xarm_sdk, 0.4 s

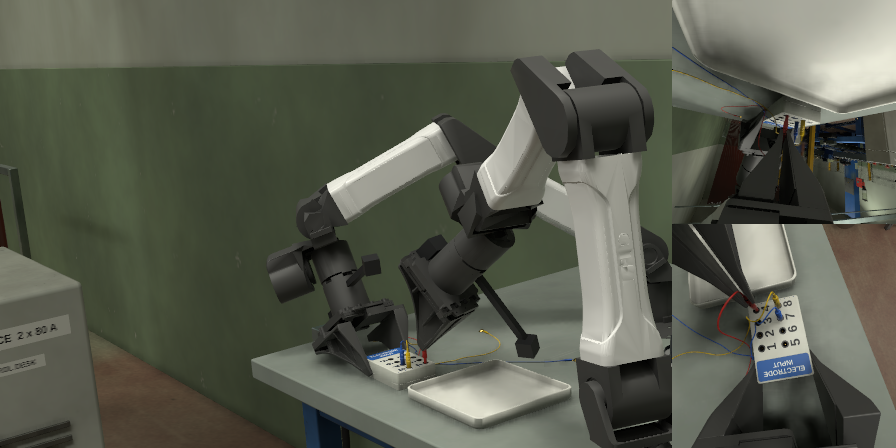R 404 -47 14, -39 38 -84, 69 72 1, 60. L 339 -15 55, 70 -29 -65, 40 92 1, 5. Camera 10 1286 491, 31 -93 -20, -95 -30 -9
right.set_servo_cartesian([404.3, -47.0, 14.2, 179.4, -33.3, 136.6])
right.set_gripper_position(675)
left.set_servo_cartesian([339.0, -14.7, 54.6, 179.0, 49.3, 155.8])
left.set_gripper_position(52)

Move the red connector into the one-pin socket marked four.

right.set_servo_cartesian([404.1, -47.0, 14.2, 179.5, -33.3, 136.6])
right.set_gripper_position(561)
left.set_servo_cartesian([339.2, -15.8, 53.0, 178.6, 49.5, 155.6])
left.set_gripper_position(0)
